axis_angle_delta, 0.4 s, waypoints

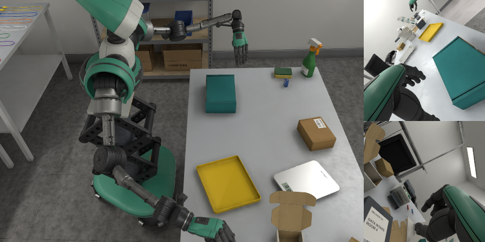R 494 -778 953, 48 -47 -74, 85 5 52, 14, tips 15 27 124, 15 67 125, 6 44 75, -10 40 66, -21 39 60. L 598 277 925, 9 -17 -98, -1 99 -17, 84, tips 15 3 125, 21 -96 126, 4 -96 125, -13 -96 122, -27 -96 107. Base. Camera 440 -1217 1917, -8 71 -70, 100 5 -6

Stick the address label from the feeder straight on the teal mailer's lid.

right position: 0.0 0.0 -4.1; rotation: -0.34 -0.82 -0.45 0.1; gripper: 1.4; thumb: 0.0 0.0 0.0; index: 0.0 0.0 0.0; middle: 0.0 0.0 0.0; ring: 0.0 0.0 0.0; little: 0.0 -0.1 0.0
left position: 0.0 0.0 0.0; gripper: 8.4; thumb: 0.0 0.0 0.0; index: -0.1 0.0 0.0; middle: 0.0 0.0 0.0; ring: 0.0 0.0 0.0; little: 0.0 -0.1 -0.1
base: 0.0 0.0 0.0
